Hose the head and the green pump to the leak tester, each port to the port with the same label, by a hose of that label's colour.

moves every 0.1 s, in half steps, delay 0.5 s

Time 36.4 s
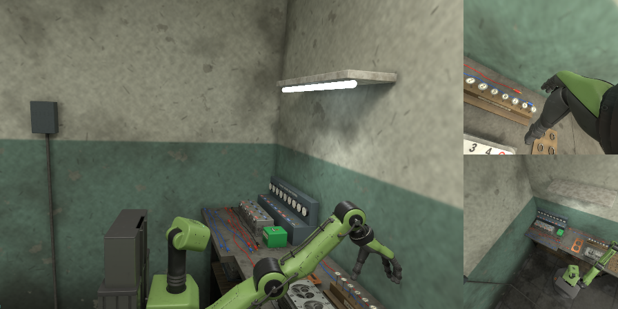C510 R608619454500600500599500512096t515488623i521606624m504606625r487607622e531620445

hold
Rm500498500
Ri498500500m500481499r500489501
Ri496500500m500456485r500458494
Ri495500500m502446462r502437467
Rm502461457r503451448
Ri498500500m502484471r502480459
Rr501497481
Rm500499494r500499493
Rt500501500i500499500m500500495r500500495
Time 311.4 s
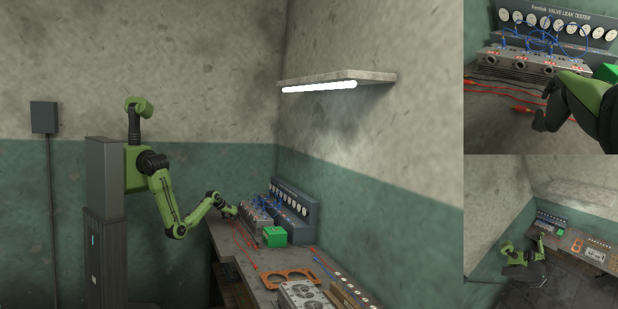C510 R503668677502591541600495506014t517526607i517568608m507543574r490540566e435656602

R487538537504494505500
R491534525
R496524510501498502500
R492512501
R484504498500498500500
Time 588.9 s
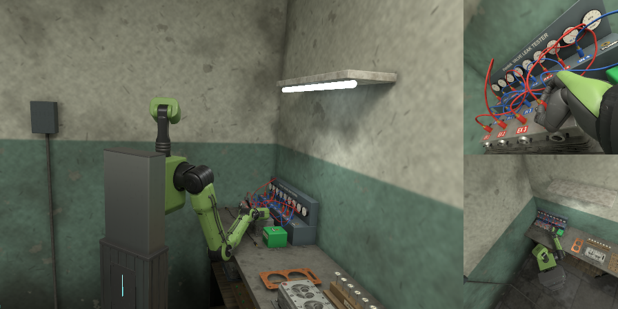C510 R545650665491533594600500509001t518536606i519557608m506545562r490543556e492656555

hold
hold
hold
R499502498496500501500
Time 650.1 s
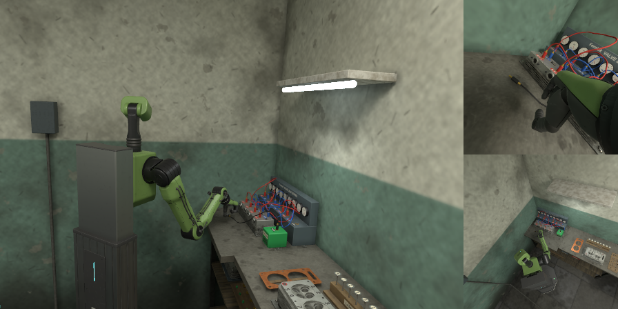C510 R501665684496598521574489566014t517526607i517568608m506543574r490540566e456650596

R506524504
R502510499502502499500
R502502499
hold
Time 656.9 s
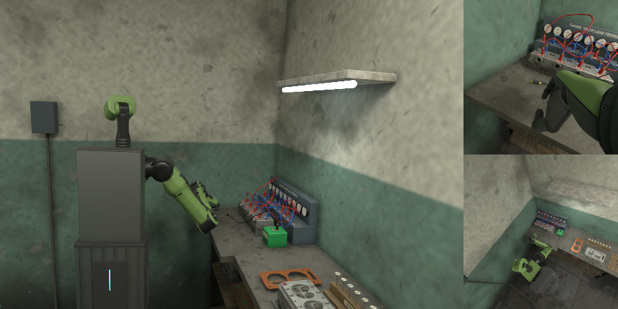C510 R472661690494593536595494532014t517526607i517568608m506543574r490540566e473642597

R568500465506540500500
R588498461507548497500
R597508462509550496500
R590522467509544496500
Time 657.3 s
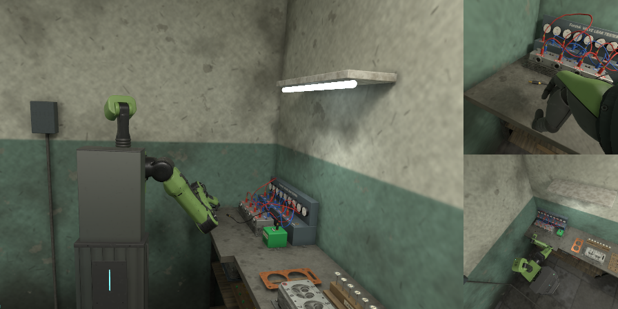C510 R474661689494593537596494529014t517526607i517568608m506543574r490540566e474641596

R560532476506526500500
R527536487503510501500
R507524495501502502500
R501510497
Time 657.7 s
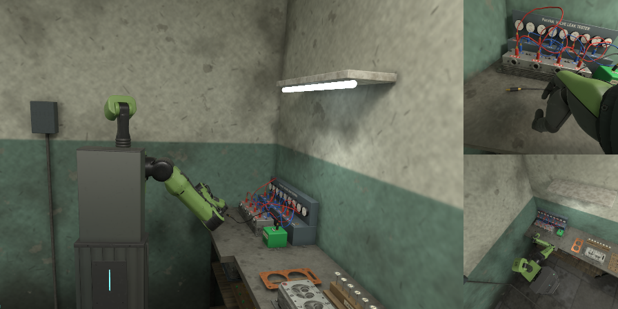C510 R490662682507590542600493498014t517526607i517568608m506543574r490540566e483634592

R500502500
hold
hold
hold
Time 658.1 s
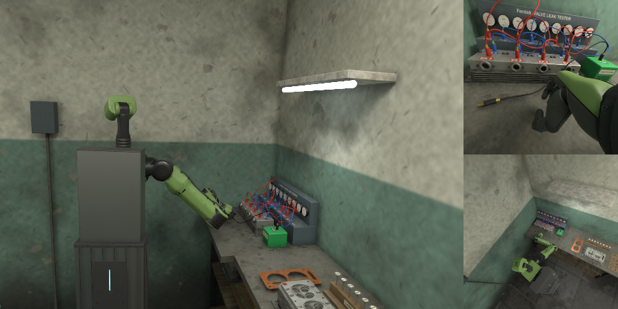C510 R498668679512589544599494486014t517526607i517568608m506543574r490540566e485632589

R485476506499496498500
R469458514499492498500
R436462528497478503500
R404484540496466510500
R385500547497460514500
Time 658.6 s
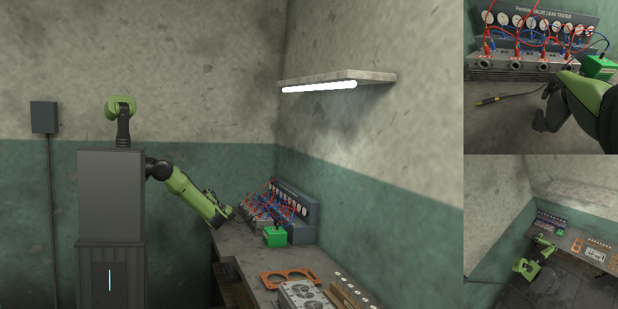C510 R498668679512589544599494486014t517526607i517568608m506543574r490540566e485633589

R382506551498458516500
R384496555494456511500
R392484558490456506500
R414482549491462504500
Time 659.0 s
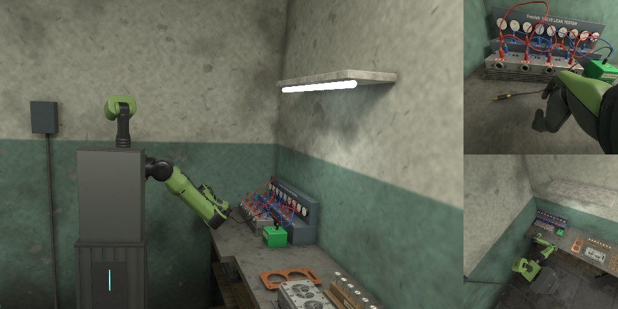C510 R486662684503590543600496500014t517526607i517568608m506543574r490540566e480636593

R440488532496472501500
R469494514
R490498502500496500500
hold
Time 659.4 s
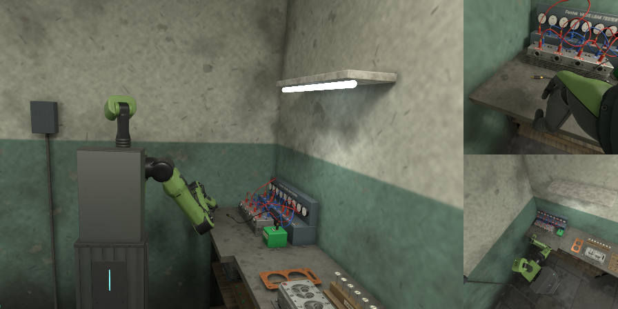C510 R463661694484592537595505530014t517526607i517568608m506543574r490540566e464646603

R500502500500500500500
hold
R500500500 B501500493
B503500480
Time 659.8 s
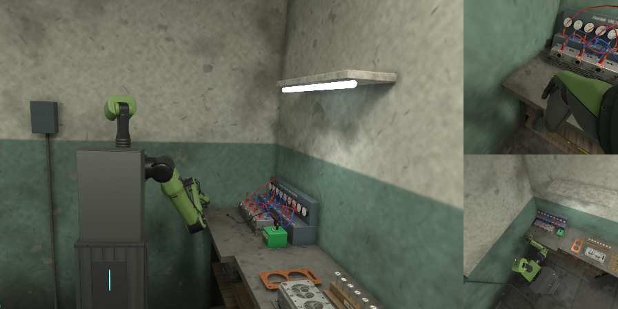C510 R455659698479592533591506541014t517526607i517568608m506543574r490540566e458648608

B504500464
R502500499 B506500450
B507500439
R501500497 B509499430
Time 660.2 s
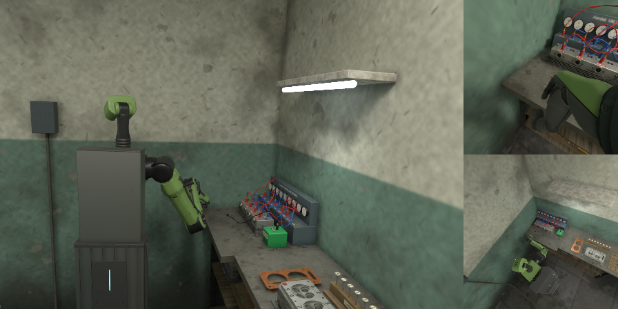C510 R455660698479592533591506541014t517526607i517568608m506543574r490540566e458648607

B510499424
B510499421
B510499422
B509499426
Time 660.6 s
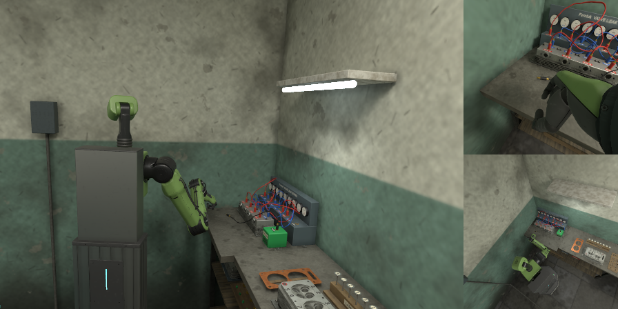C510 R472659690483592535595506529014t517526607i517568608m506543574r490540566e464648599

B509499433
B507500443
B506500454
B504500468
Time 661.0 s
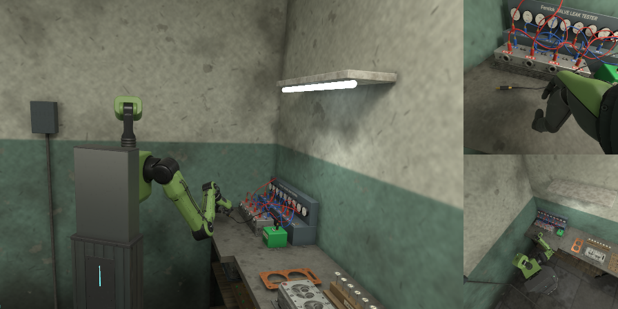C510 R498660671492592538600506507014t517526607i517568608m506543574r490540566e470648584

R500498500 B502500483
R499500503
hold
hold
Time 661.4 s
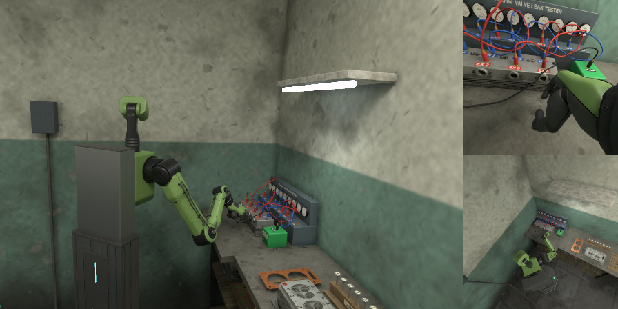C510 R515660653498592539599506491014t517526607i517568608m506543574r490540566e473648572

hold
R500500504500498500500
R491500527503490501500
R480500553503480501500
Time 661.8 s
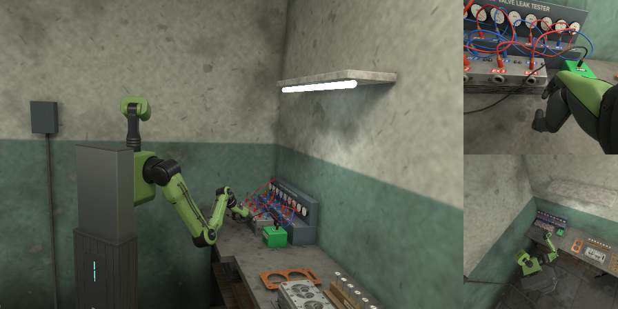C510 R518660650499592539599506488014t517526607i517568608m506543574r490540566e473648570

R461508580503470503500
R444520597502462506500
R432528604502460506500
R432528606502460506500
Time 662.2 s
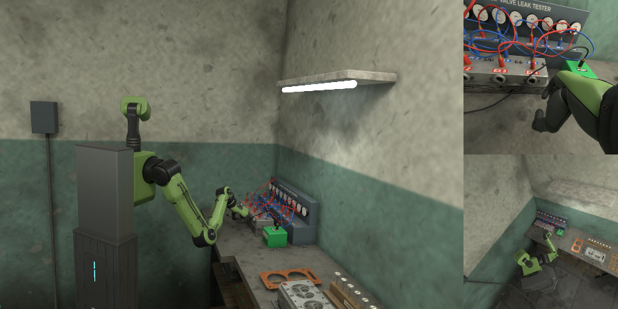C510 R517660652498592539599507490014t517526607i517568608m506543574r490540566e472648572

R450514612502462499500
R474498620503462492500
R510488619507468484500
R537492604510476481500
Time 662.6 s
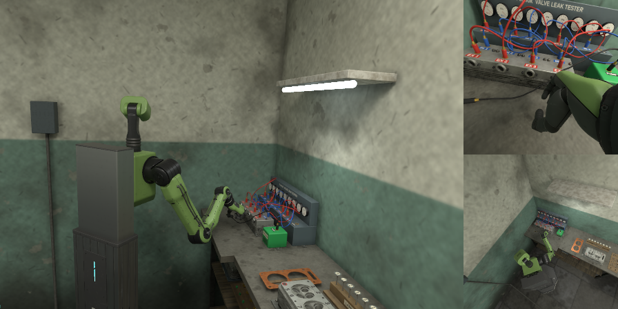C510 R507663670485591539598510515014t517526607i517568608m506543574r490540566e463651586

R537512565507486484500
R522530528503494492500
R509528505
R504512500
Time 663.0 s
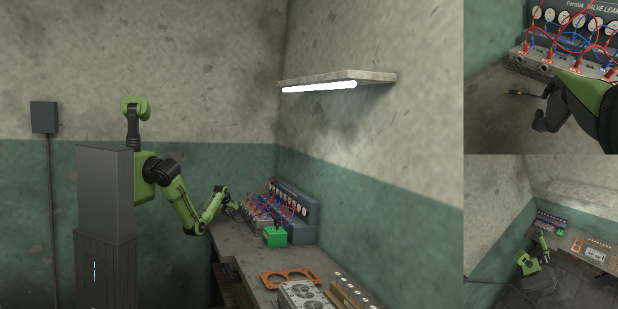C510 R501664693479591535591505540014t517526607i517568608m506543574r490540566e458646603

hold
hold
hold
hold
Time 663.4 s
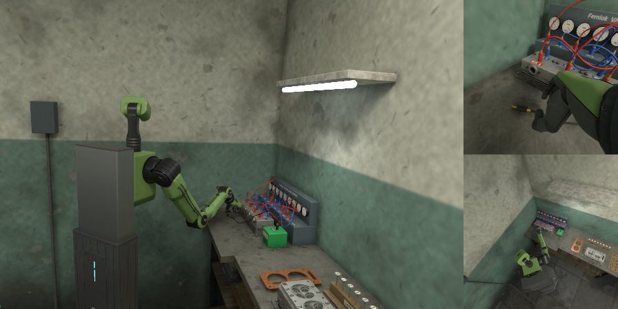C510 R506668702483591537589498546014t517526607i517568608m506543574r490540566e460643609

hold
R502500499
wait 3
R489508515503498501500
R479518530503496503500
R474532538502494506500
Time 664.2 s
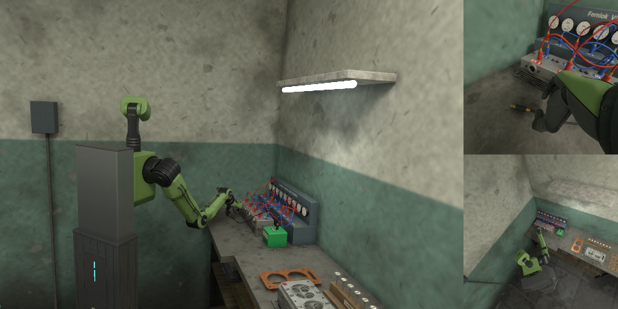C510 R506668702483591537589498546014t517526607i517568608m506543574r490540566e460643608

R476540533501496504500
R484536519
R492524507
R499510503500500500500
R500506500
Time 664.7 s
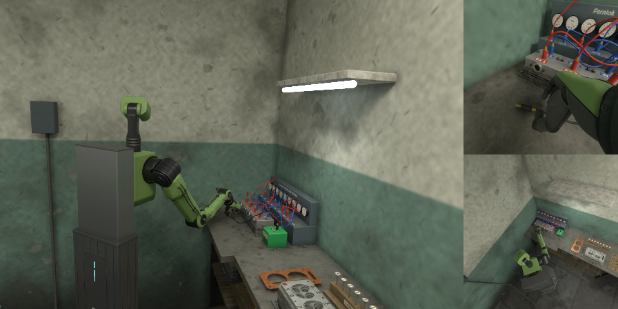C510 R503672707480590538588499548014t517526607i517568608m506543574r490540566e458642611

hold
hold
hold
Rt500504500i500496500
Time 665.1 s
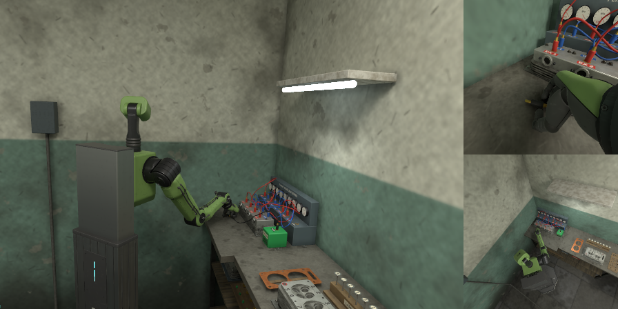C510 R501677710479590538587500549014t517526607i517568608m506543574r490540566e457641613

Rt501505500i501495500
Ri501495500
Ri500495500
Rt500502500i500495500
Ri501495500
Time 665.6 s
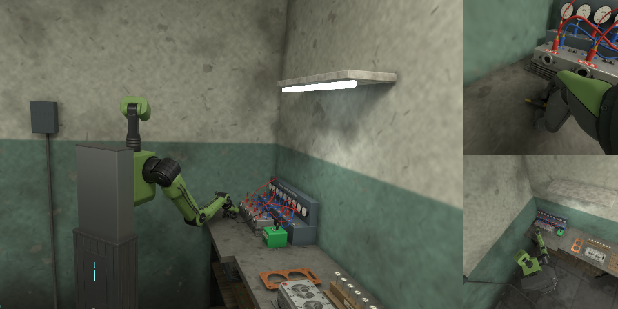C510 R501678710479590538587500549013t517527607i517567608m506543574r490540566e457641613

Rt500503500i501495500
Rt500501500i500499500
Rt501509495i502492495m500500499r500500499
Rt502518489i504483488m500500497r500500497
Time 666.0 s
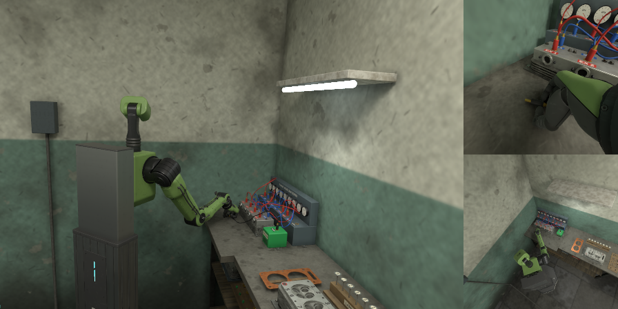C510 R501678710479590538587500549005t518531607i518560608m506543574r490540566e457641613

Rt503524484i505478482
Ri505478484m500500497r500500497
Rt503524484i506477483m500500497r500500497
Rt502522485i505478484m500500497
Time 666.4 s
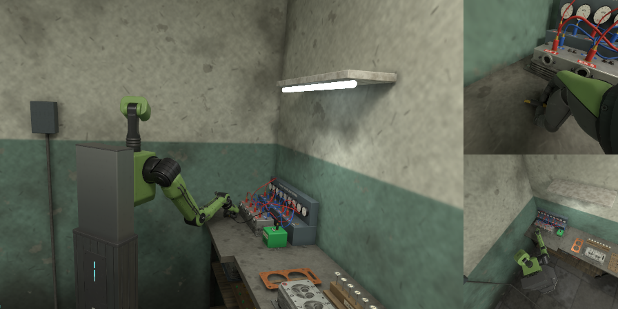C510 R501678710479590538587500549002t518533606i519558608m506543574r490540566e457641613

Rt501518489i504481487m500500497r500500497
Rt501516490i504482488m500500497
Rm500500497r500501497
Rm500500497
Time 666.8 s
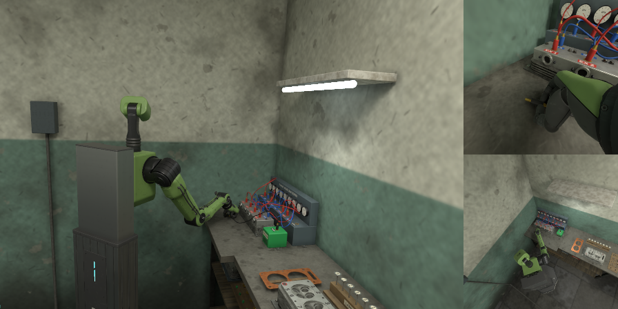C510 R501678710479590538587500549000t518535606i518557608m506543570r490540562e457641613

R500492500
R500484500m500501498r500501498
R497462499501498497500
R497442497500494494500
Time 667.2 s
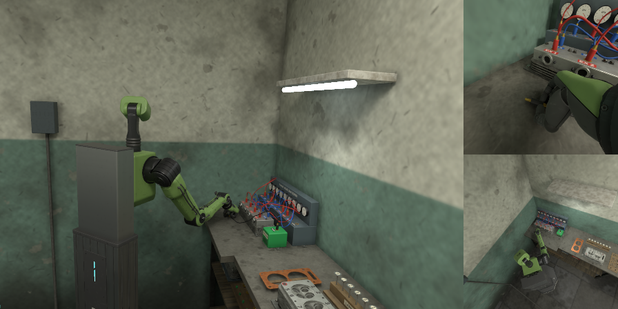C510 R501678710479590538587500549000t518535606i518557608m506543566r490541558e457641613

R494416485497484482500
R493398472495472470500
R505390468492466458500t501518489i504481487m500501500r500501500
R519394473490464452500t502520487i505479485
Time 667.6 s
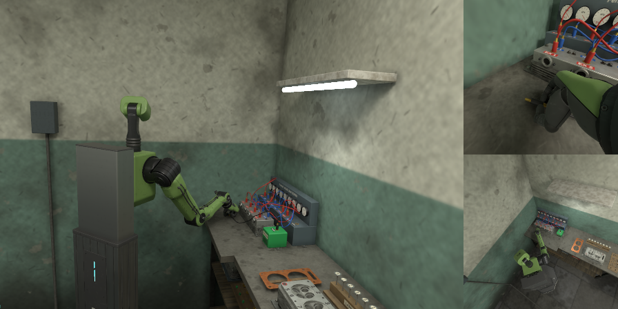C510 R501674710479590538587499549001t518535606i518557608m506544563r490542556e457641613

R541398484489470451500t502522485i505477482
R558398494488476453500
R572402497489482457500i505477483
R580410496488484458500
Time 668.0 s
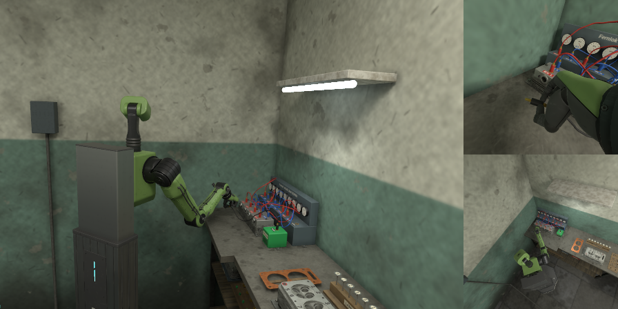C510 R501655705491594533576485563001t518535606i519557608m506545563r490542556e458642611

R591428492483486457500t503523484i506476481
R600444486479488459500
R587472485483492468500
R563494486487496477500
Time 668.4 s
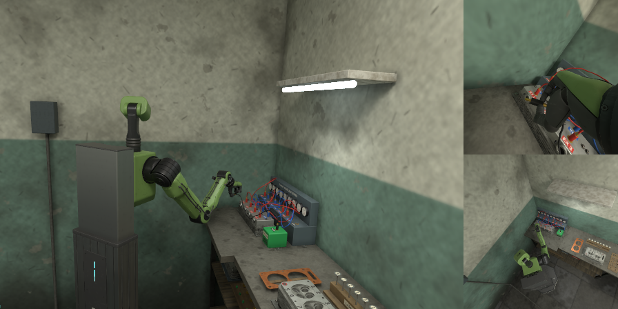C510 R513634702518595526555469577001t518535606i519557608m506545563r490543556e466636615

R533504491491498488500
hold
hold
hold
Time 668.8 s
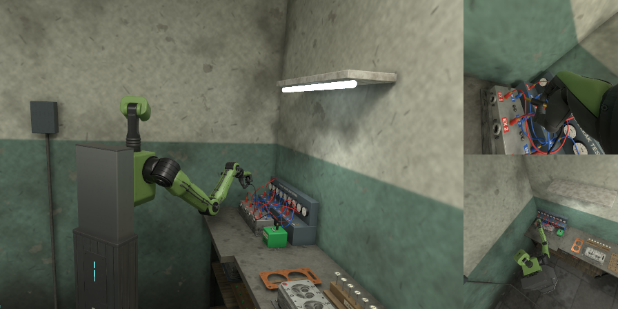C510 R532622700541589516540466585001t518535606i518557608m506545563r490543556e476627616

B500500496
B500500485
B500500467
R501500497 B500500449
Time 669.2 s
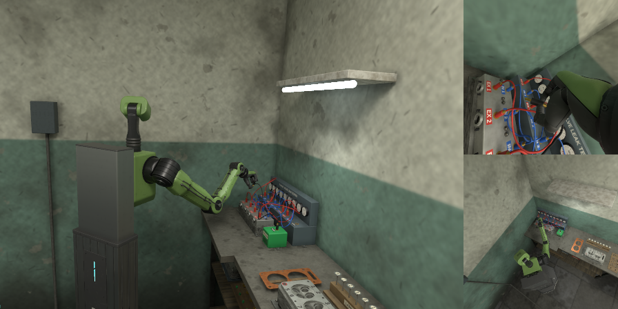C510 R537623699546588514537467587001t518535606i518557608m506545563r490543556e477626616

R502500495 B500500437
B500500431
B500500431
B500500436
B500500448
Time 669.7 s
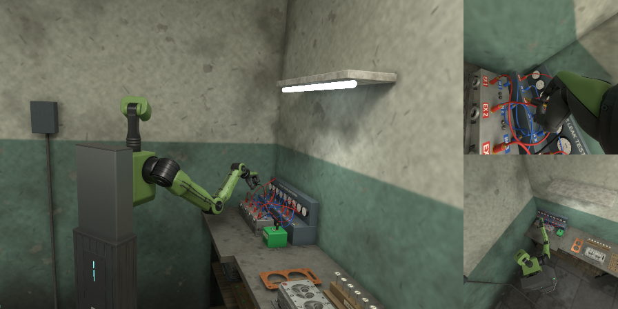C510 R544623690546588511542467585001t518535606i518557608m506545563r490543556e481626608

B500500464
B500500482
R499498503
R500498504
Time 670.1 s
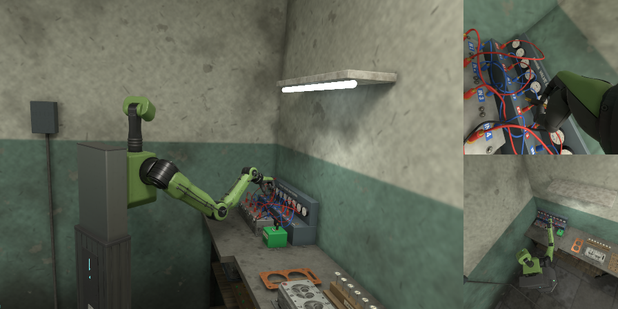C510 R564623656548588502558467575001t519535606i518557608m506545563r490543556e486626589

hold
R500500500
hold
hold
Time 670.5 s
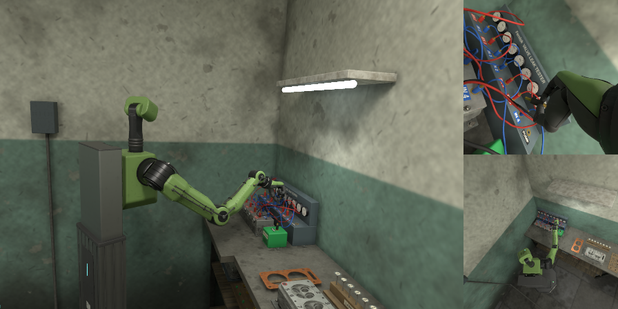C510 R571623639548588497564467569001t519535606i518557608m506545563r490543556e487626582

hold
R513496480489496494500t501523485i506476480
R528492457475494486500
R540492428460490481500
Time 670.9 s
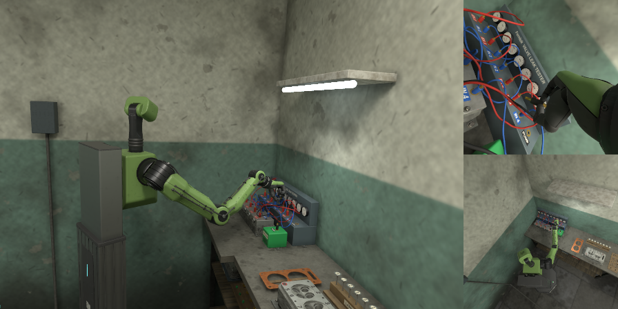C510 R571623640548588498564467570001t519535606i518557608m506545563r490543556e487626582

R546498409451488480500
R539516398446488483500
R532538406446488489500
R534558446451480489500
